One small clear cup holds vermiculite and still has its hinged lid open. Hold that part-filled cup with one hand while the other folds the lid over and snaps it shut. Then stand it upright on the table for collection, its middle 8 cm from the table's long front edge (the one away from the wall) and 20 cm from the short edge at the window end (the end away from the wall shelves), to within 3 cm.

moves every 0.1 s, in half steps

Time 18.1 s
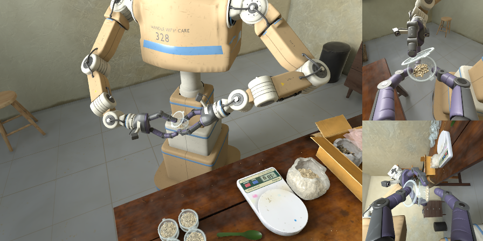C540 R478637405597507477493600502050t500467646i500533647e397603474 L485638407416551519522500598040t500527646i500471646e593603416

R535516521
R525512516
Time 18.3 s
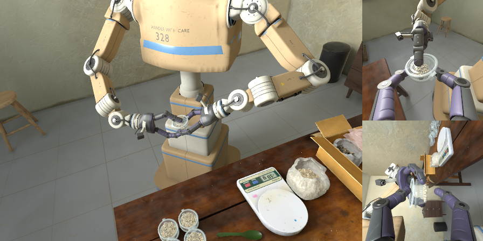C540 R482639407597507477493600502050t500467646i500533647e399605474 L485638407416551519522500598040t500527646i500471646e593603416

R516508512
R508504506
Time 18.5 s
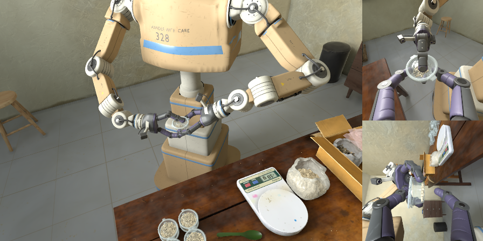C540 R484640408597507477493600502051t500466646i500533647e400606475 L485638407416551519522500598040t500527646i500471646e593603416

R502500504
L499496502
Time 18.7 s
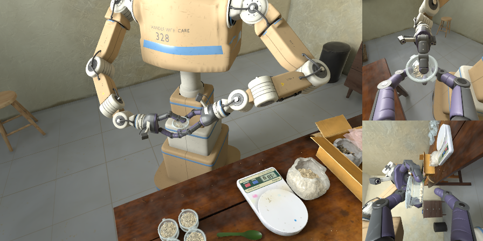C540 R484640408597507477493600502051t500465646i500533647e400607475 L485638407416551519522500598040t500527646i500471646e593603416

hold
Rt500502499
